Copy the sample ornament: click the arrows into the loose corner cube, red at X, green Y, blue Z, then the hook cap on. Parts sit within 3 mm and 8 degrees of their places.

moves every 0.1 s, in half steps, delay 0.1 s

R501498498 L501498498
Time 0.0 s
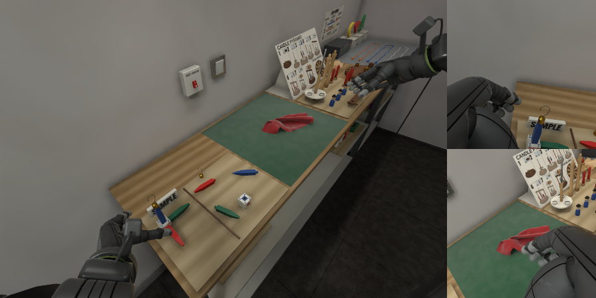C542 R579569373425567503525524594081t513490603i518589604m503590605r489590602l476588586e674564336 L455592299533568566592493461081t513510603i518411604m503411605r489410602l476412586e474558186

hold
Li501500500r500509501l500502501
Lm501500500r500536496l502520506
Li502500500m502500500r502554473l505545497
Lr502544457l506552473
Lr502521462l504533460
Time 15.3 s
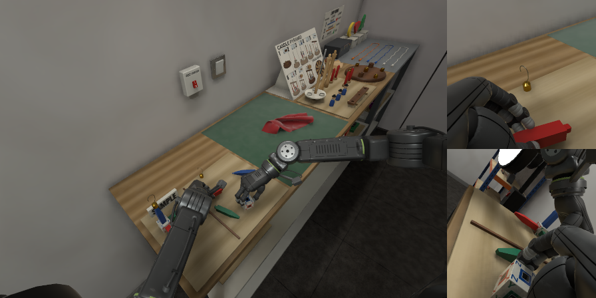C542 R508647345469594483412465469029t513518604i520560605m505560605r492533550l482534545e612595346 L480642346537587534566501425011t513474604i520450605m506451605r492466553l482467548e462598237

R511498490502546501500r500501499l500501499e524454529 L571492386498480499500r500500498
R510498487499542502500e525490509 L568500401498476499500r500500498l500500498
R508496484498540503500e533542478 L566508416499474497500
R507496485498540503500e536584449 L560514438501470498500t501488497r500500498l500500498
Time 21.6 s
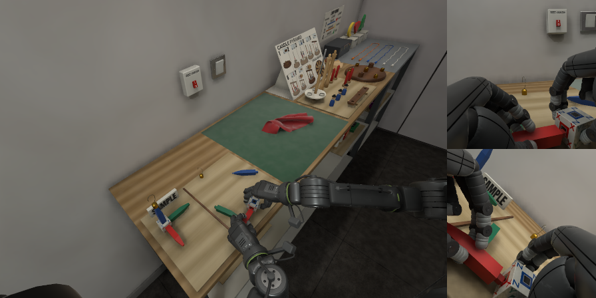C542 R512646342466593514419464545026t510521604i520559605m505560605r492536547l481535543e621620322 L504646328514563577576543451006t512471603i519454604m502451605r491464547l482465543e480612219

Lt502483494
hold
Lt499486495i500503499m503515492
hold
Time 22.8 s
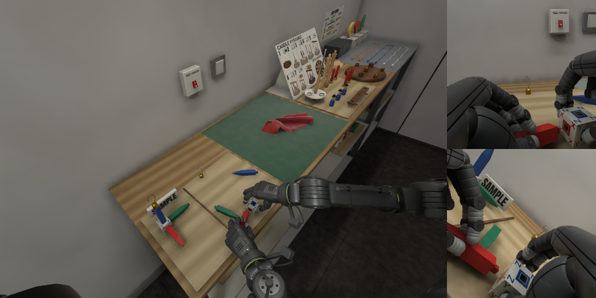C542 R512646341466593513419463545026t515521604i520559605m505558605r492536547l481535543e621620322 L503646325514563577576543451004t515470603i520455604m503451605r491464547l482465543e478611217

hold
Lt495485494m502516491
hold
hold
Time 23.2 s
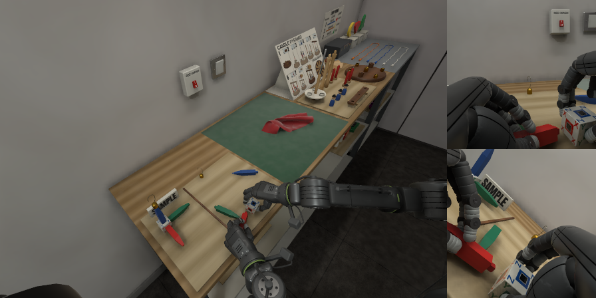C542 R512646341466593513419463545025t515521604i520559605m505558605r492536547l481535543e621620322 L502646325514562577576543451004t514470603i519455604m501451605r491464547l482465543e478610216

L499494494
L493490489t494486494m504516491
Rt500519495m500491498 L477486476503502499500
L457488466506506499500e459450475
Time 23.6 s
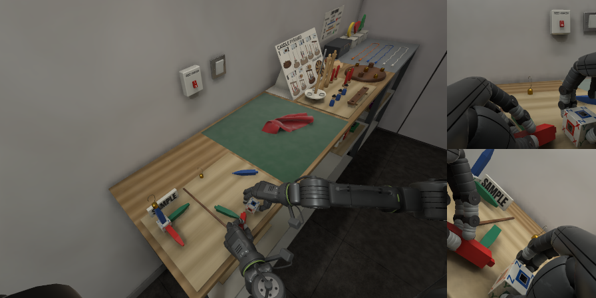C542 R512646341466593513419463545025t515521604i520559605m505558605r492536547l481535543e621620322 L502645324514563577576543451003t514469603i519455604m501452605r491464547l482465543e478610216

L434494459508510498500t493483493m500514493e448430470
L419500456508512498500
L413506458508512498500t497481492i500499500
L423510461507510500500t500483494i499505498
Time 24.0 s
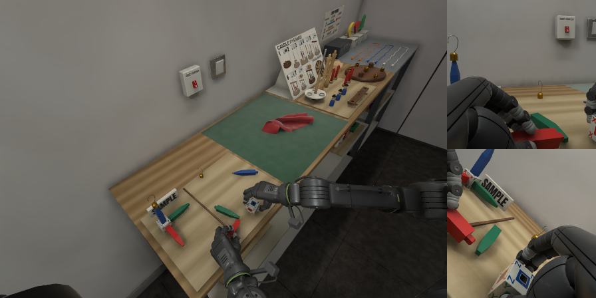C542 R512646341466593513419463545026t514521604i520559606m505559605r492536547l481535543e621620322 L492644318518559578574544450006t509472604i519456604m505450606r491464547l482465543e470599211

L442514471506508499500
L464518482
Rt500519494 L482518491e509506489
L495512497t502482494m500516491e517516487
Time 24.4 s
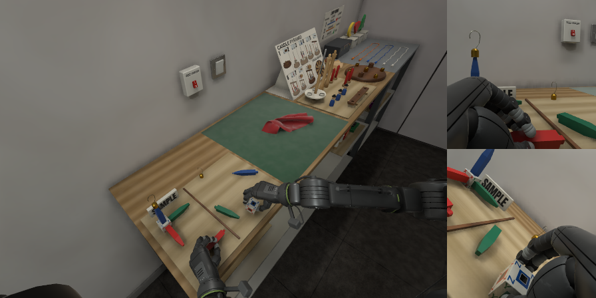C542 R511646341466593513419464545026t514521604i520559606m505559605r492536547l481535543e621620322 L481646312523556579572545447004t508472604i518461602m504450606r491464547l482465543e466592208

L501506498
Lt503484494i500499500m500515491
Lt503482493i500500499m499516491
Lt504482493
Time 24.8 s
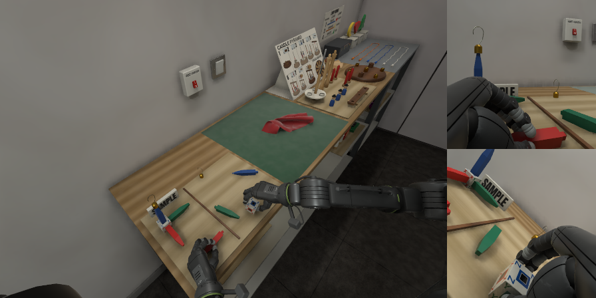C542 R512646341466593513419463545025t514521604i520559606m505559605r492536547l481535543e621620322 L480647312523556580572545447005t509472604i518460602m506450606r491464547l482465543e468593207

Li500501500
hold
R501506498498500499500t499509498i499494499m500495499 L503502499t502491497i500501500m498508496
Rt501500500i500500501m500499500 L503504499t499500500i500500499m499500500
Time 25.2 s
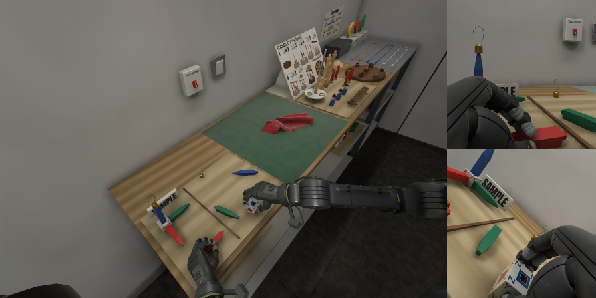C542 R511646341466593513419463545025t514521604i520559606m505559605r492536547l481535543e621620322 L480648312523556580572545447005t510472604i519460602m507450606r491464547l482465543e468593207

Rt500499500i500501500m500501500 L503506499t499501500i500499500m500499500e509510496
R503506499t500498500i500501500m500501500 Lt499502500i500498500m501499500
Rt500498500i500501499m500501499 L503502499t499502500i500498500m501499499
Rt500498500i500502499m500502499 Lt499504500i500498500m500499499
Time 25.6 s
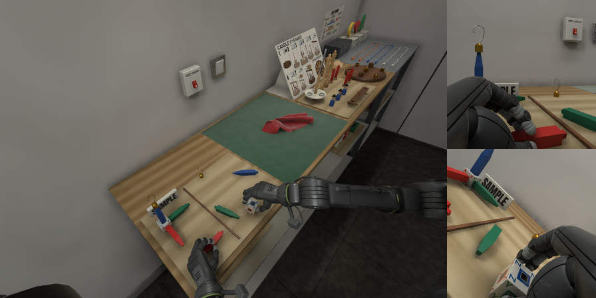C542 R511647341466593513419464546031t514518604i520562606m505561606r492536547l481535543e620620322 L480648312523556580572545447008t510473604i519457602m507446607r491464547l482465543e469594206

R503496499t500494500i500506499m500506499r500500502l500499503 L503496499t500511500i501488502m500492499r500502502l500501502
R504486498t499493500m500506500r500499503 L502486497t501513501i500482503m499491499r500501502l500501503
R504474498500498500500t499495500i499503500m500503500r500498506l501497504 L501476494497500501500t501514501m498494500r500502505l501502504
R506462499497496501500t499498500r500500504l500499503 L503466492493498500500t501510501i500493502r500500504l500501502
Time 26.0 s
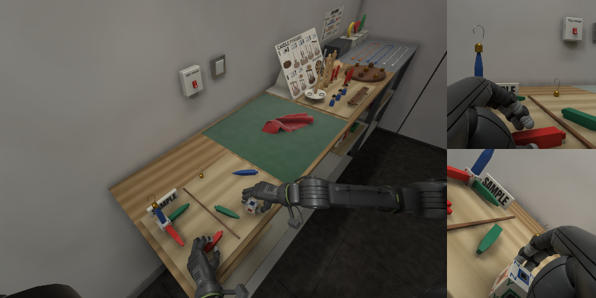C542 R512646341466593513419464546042t513512604i520568605m505567605r492535549l481534545e621620322 L480647312523556579572545447028t511482604i520444604m507439605r491465549l481466545e468592206

R503456499492492502500i500499500r500500502 L504464493484496499500t501500500i500498501m499501500r500500503l501502503
R501458503485486505500i500499500r500500502l500500502 L508466498475492499500t501496500r500500502
R496464507478480505500t500501500r500499503l501500503 L512474503464492497500r500500502
R494470510472476506500 L516480508457492497500t500497500l500500501
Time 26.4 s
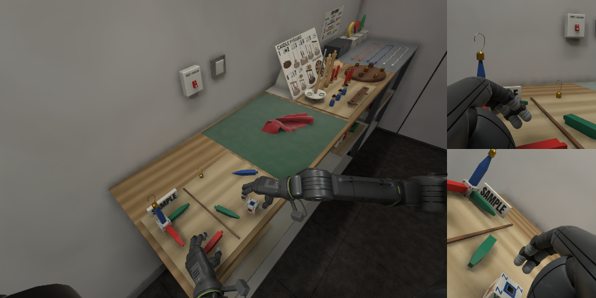C542 R512639341464593506417466543043t512511604i520567605m505567605r492534553l482533548e621616328 L480642311521564574574539445033t512484604i520439606m505439605r491466553l482468549e464586206

R488474511467472508500 L518484509453492496500r500500501
R487478513464470508500 L520488510453494496500r500500501
R488478511464470508500 L519490507453496496500l500499501
R490480513468474506500 L517490506456498499500r500501501
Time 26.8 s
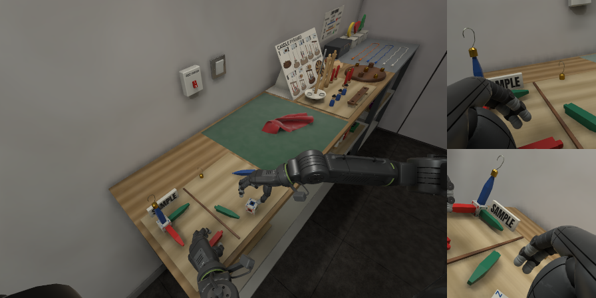C542 R509635342462591482411470535042t513512604i520567605m505567605r492534555l482533550e621607337 L482640312519581556578522441031t512482604i520439606m505439605r491466555l482468549e460583212

R491484511474480505500e484456537 L516492505463498498500
R493488507479484503500 L512494503472500499500
L508496503482500498500
hold
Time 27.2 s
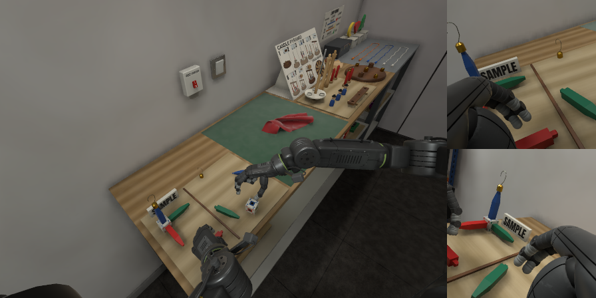C542 R507633343463586464408472528042t513512604i520567605m505567605r492534555l482533550e619601342 L485639313520590538579509439031t512482604i520439606m505439605r491467556l482467550e459585217

R503496499497498501500
L504498498
R503498499
hold
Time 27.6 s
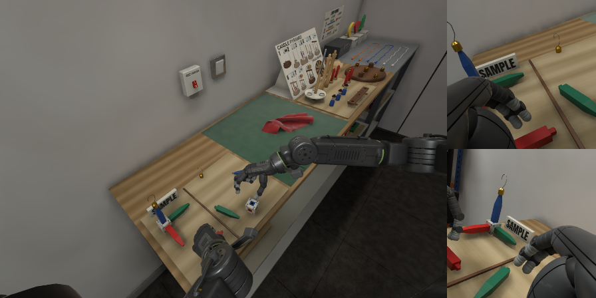C542 R507632343463585462408473528042t513512604i520567605m505567605r492534555l482533550e618601343 L485639313520591536579507438031t512482604i520439606m505439605r491467556l482467550e459585217

hold
hold
L503498499
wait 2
L501506503
L497514508
L492526516502502501500
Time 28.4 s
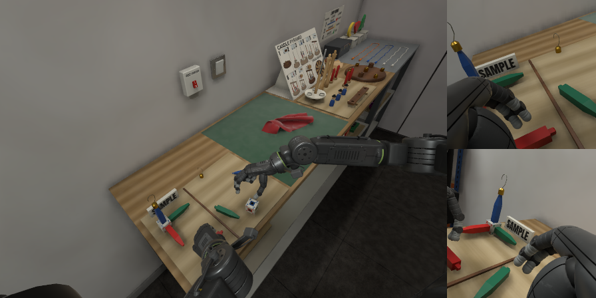C542 R507632343463585462408473528042t513512604i520567605m505567605r492534555l482533550e618601343 L485640313520591536578507438031t512482604i520439606m505439605r491467556l482467550e459585217

L490534520502504501500
L493540519
L498538515
L501530510
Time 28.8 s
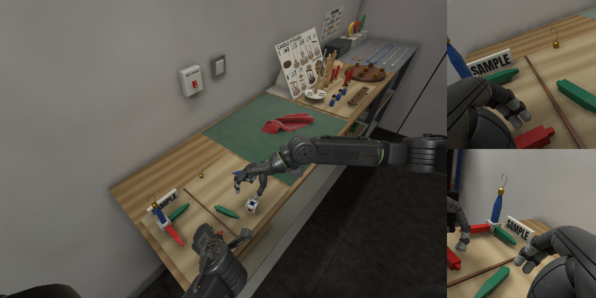C542 R507632343463585462408473528042t513512604i520567605m505567605r492534555l482533550e618601343 L483646316521591536577507437031t512482604i520439606m505439605r491467556l482467550e461589218

L503520507
L502510501
L503504499
hold
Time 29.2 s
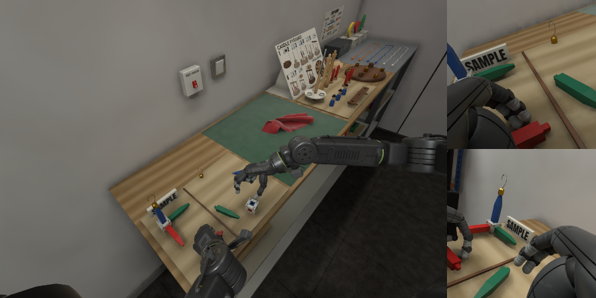C542 R507632343463585462408473528042t513512604i520567605m505567605r492534555l482533550e618601343 L483649317521591536577507437030t513482604i520439606m505439605r491467556l482467550e462593219

hold
Rt500505500i500495500m500495500 Lt500496500i500506500m500505500
R501500498500502500500 L503504499
Ri500495500m500495500 Li500506500m500505500
Rt500503500i500499500m500499500 Lt499496500i500506500m500505500
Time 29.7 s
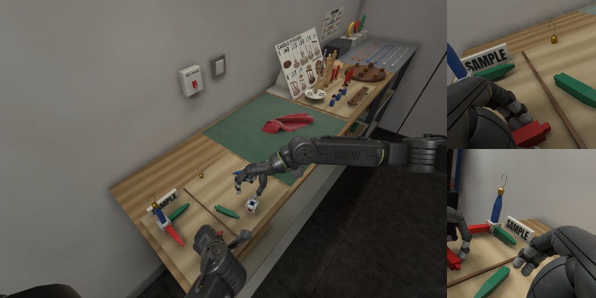C542 R507632343463585462408473528033t513516604i520562605m505562605r492534555l482533550e618601342 L483649317521591536577508437023t513479604i520445606m506442605r491467556l482467550e462593219

R503498499t500507499i500497500m500497499r500500499l500500498 Lt499496500i500506500m500505500
Rt500499500i500499500m500499500r499500500l500499500 Lt499496500i500506500m500505500
Rt500504500i500497500m500497500l500500499 Lt500496500i500507500m499505500
Rt500498500i500501500m500500501r500500501l500500501 Lt499500500i500504500m499505500
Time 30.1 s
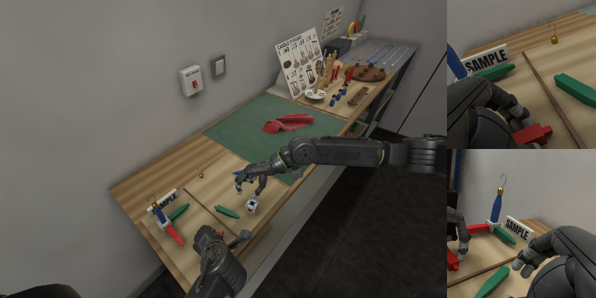C542 R507632343463585462408473529028t513519604i520560605m505560605r491534555l482533550e618601342 L483649317520591536577508437016t513476605i520451606m506445605r491467556l482467550e462593219

R503500499t500499500i500501500m500501500 Li500501499m499506500
R501504498500498500500 L504502498
R501514498 L504496498m500506500
R501524498 L507490500m500507500
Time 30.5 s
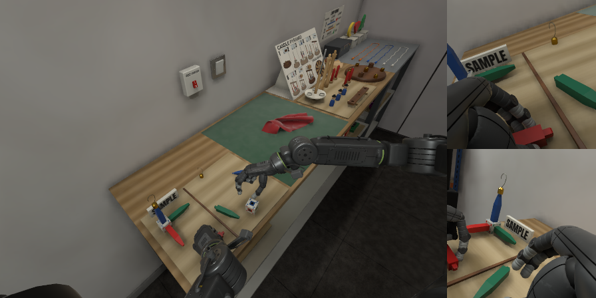C542 R507633343463585462408473528030t513518604i520561605m505561605r492534556l482533550e618601342 L483649317520591536577508437015t512477605i520451606m505448606r491467556l482467550e462593219

R501532498 L518482504498496499500t501499500m500506500
R501536498 L534474514500494500500t501497500i499501500m500502499e507520523
R503534499502500501500 L555478525500490500500t501491498i499503499m500503498r500500499l501500499
R503528499 L575486535500486500500t501487496i499506498m499504497r500500498l501500498
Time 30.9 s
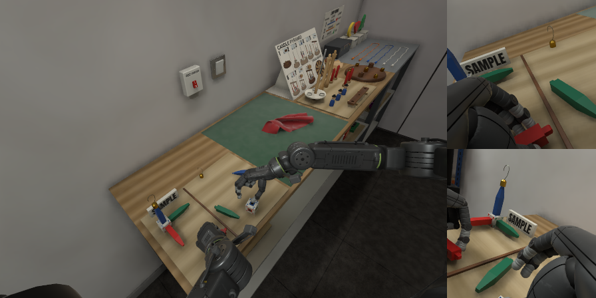C542 R507639343463585462408473528030t513518604i520561605m505561605r492534556l482533550e617604340 L487646320520591537579507439013t513477605i520451606m506452606r491467555l482467550e463596222

R503520499 L587496542500484500500t500486496i499507498m499505497r500500497
L585504546500484500500l501500498
R501510498t498498501 L569508541500488500500m500506497r500500498l501500498
L549510535r500500498
